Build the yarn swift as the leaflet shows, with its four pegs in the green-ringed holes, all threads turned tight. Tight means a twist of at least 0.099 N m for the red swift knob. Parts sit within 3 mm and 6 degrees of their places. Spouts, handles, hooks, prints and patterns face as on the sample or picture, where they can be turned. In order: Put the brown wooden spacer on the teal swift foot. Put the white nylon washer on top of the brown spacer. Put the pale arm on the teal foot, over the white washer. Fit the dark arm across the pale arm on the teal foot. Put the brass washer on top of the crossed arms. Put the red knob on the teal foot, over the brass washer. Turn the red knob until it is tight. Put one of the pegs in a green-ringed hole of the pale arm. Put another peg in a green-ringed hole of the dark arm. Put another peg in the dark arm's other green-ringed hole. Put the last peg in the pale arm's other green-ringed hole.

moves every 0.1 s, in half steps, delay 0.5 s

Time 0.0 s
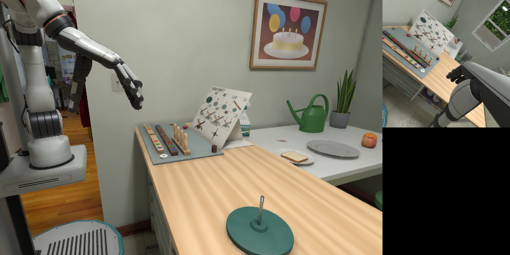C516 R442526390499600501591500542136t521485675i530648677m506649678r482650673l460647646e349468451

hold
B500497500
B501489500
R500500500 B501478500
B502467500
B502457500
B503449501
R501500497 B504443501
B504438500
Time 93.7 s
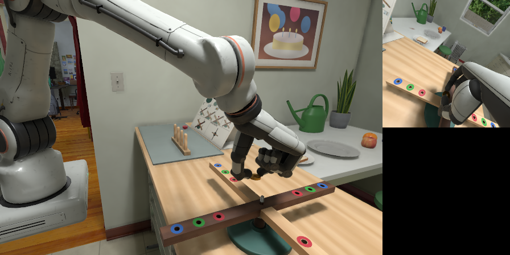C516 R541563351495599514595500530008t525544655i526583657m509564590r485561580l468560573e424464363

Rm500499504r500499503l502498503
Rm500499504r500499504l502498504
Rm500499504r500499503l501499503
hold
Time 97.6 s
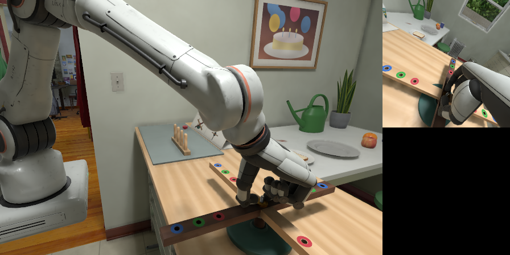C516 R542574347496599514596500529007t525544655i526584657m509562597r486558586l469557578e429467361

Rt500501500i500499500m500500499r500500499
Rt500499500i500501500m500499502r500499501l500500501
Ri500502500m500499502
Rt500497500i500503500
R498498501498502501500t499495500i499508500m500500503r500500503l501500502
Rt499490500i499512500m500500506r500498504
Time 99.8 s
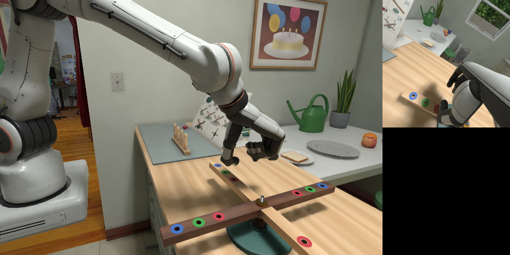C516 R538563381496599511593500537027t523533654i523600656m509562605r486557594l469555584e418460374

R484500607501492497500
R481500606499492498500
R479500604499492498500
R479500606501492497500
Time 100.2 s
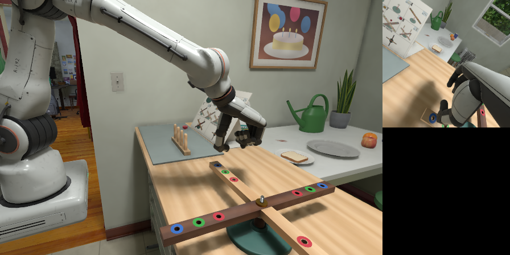C516 R536564404496600509590500543027t523533654i523600656m509562605r486557594l470555584e416459380

R477502605501492497500
R475502601500494500500
R472502605500494500500
R472502605499492498500
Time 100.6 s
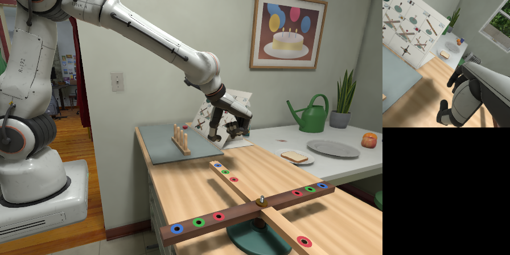C516 R532564428496600507588500548027t523533654i523600656m509562605r486557594l470555584e415459385

R468504606501492497500
R467504602501492497500
R466506600499492498500
R466506598499492498500
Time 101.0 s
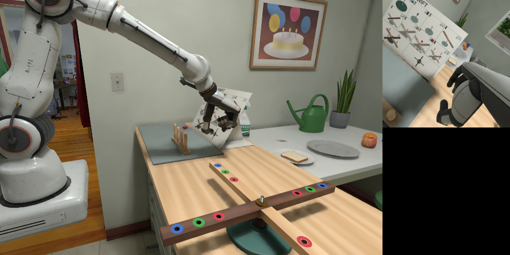C516 R528565451496600506585500553027t523533654i523600656m509562605r486557594l470555584e416460391

R464506599502492499500
R462504600502492499500
R460506600499492498500
R459508598499492498500
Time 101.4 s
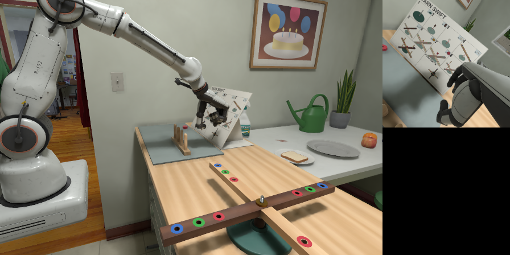C516 R521566474497600504581500558027t523533654i523600656m509562605r486557594l470555584e418462398

R458508599502492499500
R458508599502492499500
R457508597501492497500
R459508596501492497500
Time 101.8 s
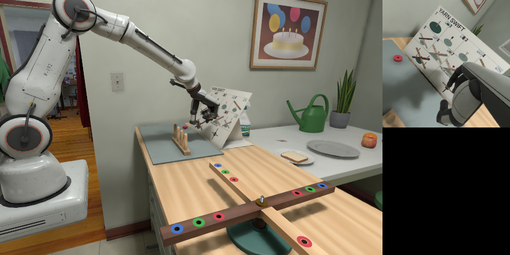C516 R513568496498600503578500563027t523533654i523600656m509562605r486557594l470555584e420465407

R460508594499492498500
R460510594499492498500
R460518594502492499500
R462526587502492499500
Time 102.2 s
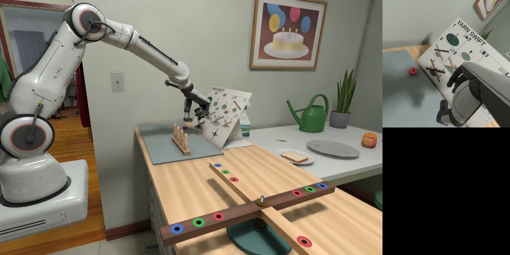C516 R505571519498600502574500568027t523533654i523600656m509562605r486557594l470555584e421470418

R474536560501492497500
R485538530
R495524510502498499500
R500506500
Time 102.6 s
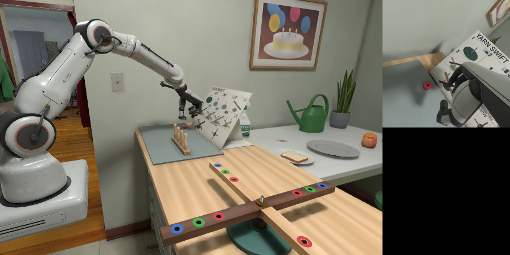C516 R496574540499600500570501572027t523533654i523600656m509562605r486557594l470555584e422479430

hold
hold
hold
hold
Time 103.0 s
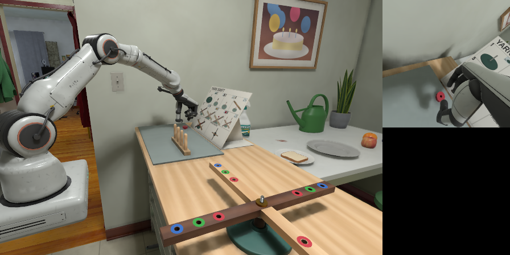C516 R492581549500600499567501574027t523533654i523600656m509562605r486557594l470555584e423485437

hold
hold
R500496494
hold
hold
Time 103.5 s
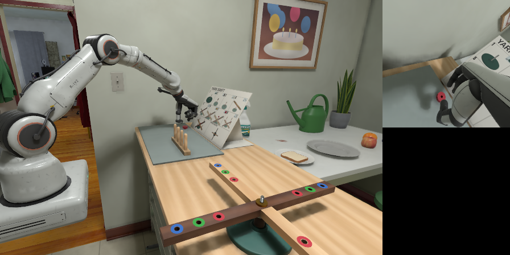C516 R492581549500600500567500575027t523533654i523600656m509562605r486557594l470555584e423485437

hold
R499498496
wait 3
R499522498
R499546498
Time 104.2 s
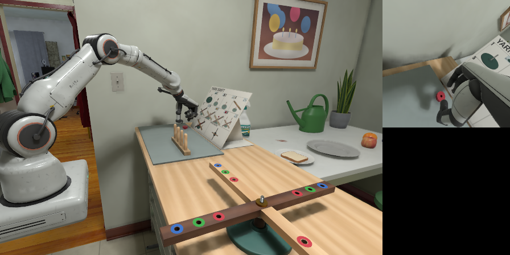C516 R492581549500600500567500575027t523533654i523600656m509562605r486557594l470555584e423484436

R499552496
R499534498
R499514498
hold
R499496496
hold
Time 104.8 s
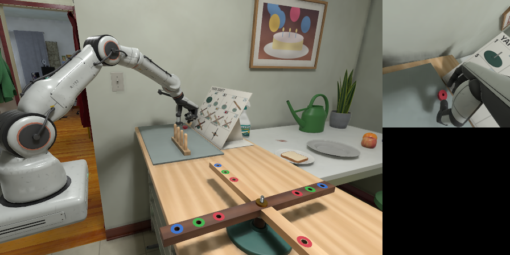C516 R492588549500600500567501575027t523533654i523600656m509562605r486557594l470555584e424487438

hold
hold
hold
hold
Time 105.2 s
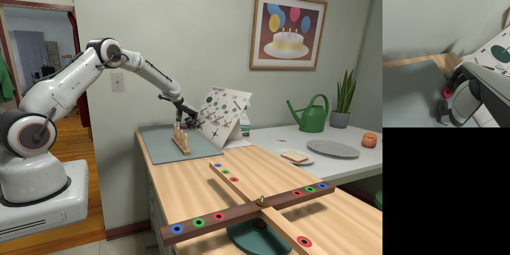C516 R492591549500600500567500575027t523533654i523600656m509562605r486557594l470555584e424487439

hold
Rt501507500i501495500
hold
Ri501495500
Ri500495500
Rt500501500i500495500
Rt500501500i500495500
Rt500498500i500499500
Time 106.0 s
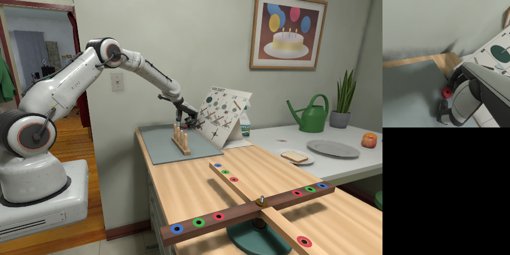C516 R492591549500600500567500575020t524538655i524597656m509562605r486557594l470555584e424487438

Rt500501499i500498499m500500499r500500499l500500499
Rt501504498i501496498m500500496r500500496l500500497
Rt500506498i501494497m500500495l501501496
R501486496i501495498m500500495r500500496l501501496
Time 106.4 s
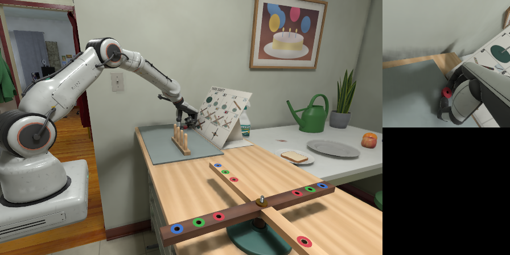C516 R492591549500600500567500575016t524540655i524592657m509561605r486557594l470555584e424487438

R501466491t501506499i501494498m500500495r500500496l501501496
R508452468500498500500m500500496r500500496
R517456431500492500500m500500496r500501496l500501497
R525464405501490502500t501507498i501494498m500500496r500501496l500501497
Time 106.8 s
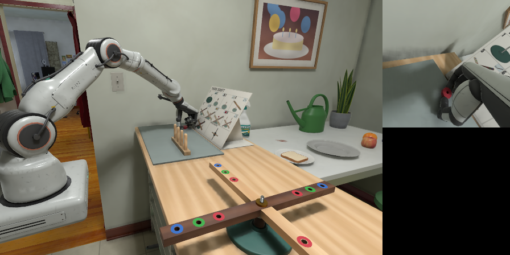C516 R492591549500600500567500575014t524540654i525590656m509561601r486557591l470556582e424487438

R527472394501490502500m500500496r500501496l500501497
R527476392500490500500m500500496r499501496l500501497
R527476394498490501500
R528476391499490503500m500502498r499502498l500501498
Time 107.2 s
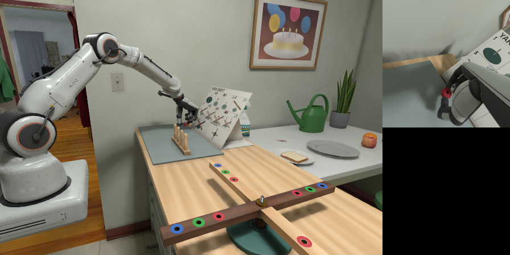C516 R494583542500600500565500576014t524541654i525590656m509562596r486557586l470557577e423481432

R527476392499490503500
R527478392498490501500
R528476389498490501500m500501499r500502499
R528478389499490503500
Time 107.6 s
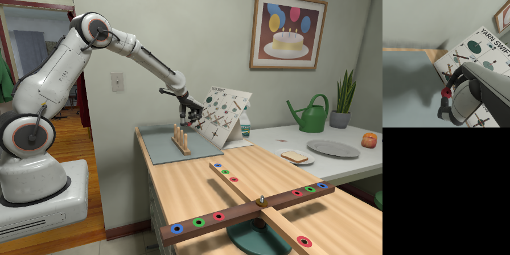C516 R500578519501600501559499581014t524541654i525590656m509562591r486558581l469558574e422471418

R528480389499490503500
R530482389498492501500
R528484391498492501500
R527486392496492501500
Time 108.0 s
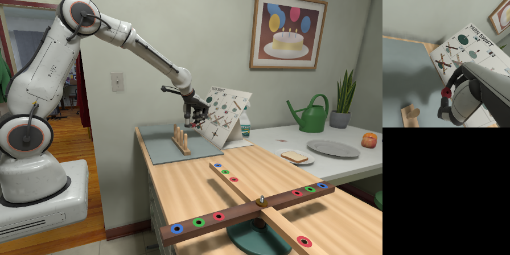C516 R506573496501600501553499585015t524541654i525590656m509564590r486560580l469559572e420464405

R526486390496492501500
R528486389498492501500
R526490390499492503500
R527490387499492503500
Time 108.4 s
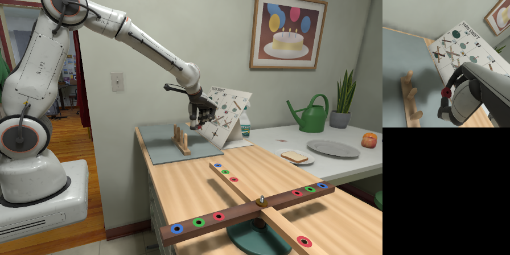C516 R512569473501600502547498588015t524541654i525590656m509564589r486561580l469559572e418461396

R528490389498492501500
R526492390496492501500
R527494387496490501500
R528494389499488503500
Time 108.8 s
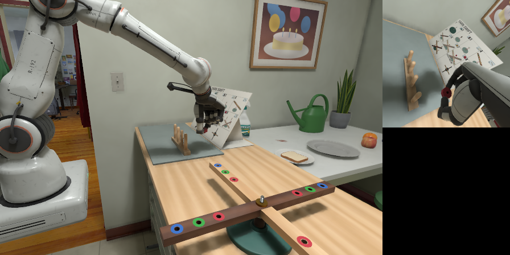C516 R517567449500600501542499591015t524541654i525590656m509564589r486561580l469559572e418460389

R528494389499488503500
R527494387498488501500
R526496390496488501500
R524498390496488501500
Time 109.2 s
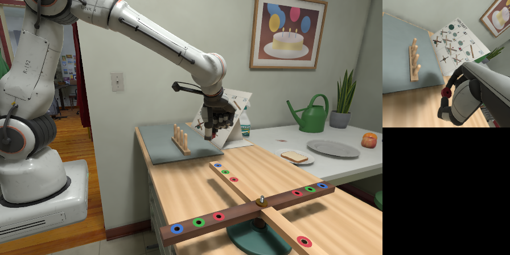C516 R523565426501600501536499593015t524541654i525590656m509564589r486561580l469559572e421461383

R525498388498490501500
R526496390499490503500
R526498390499490503500
R527500392498490501500
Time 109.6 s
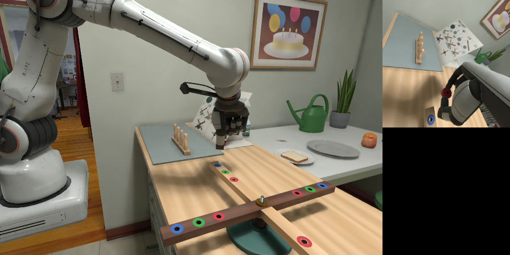C516 R529564402500600501527499596015t524541654i525590656m509564589r486561580l469559572e428464376

R525500392498490501500
R525498392496490501500
R523500395496490501500
R519500407498492501500
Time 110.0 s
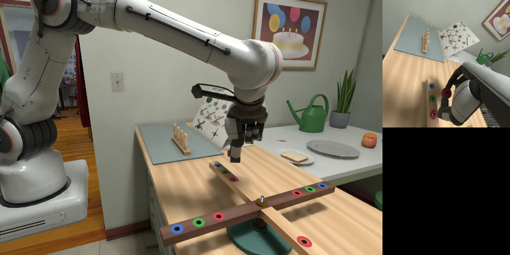C516 R535563378500600502519498598015t524541654i525590656m509564589r486561580l469559572e437471367

R514500434498494501500
R508500461
hold
hold
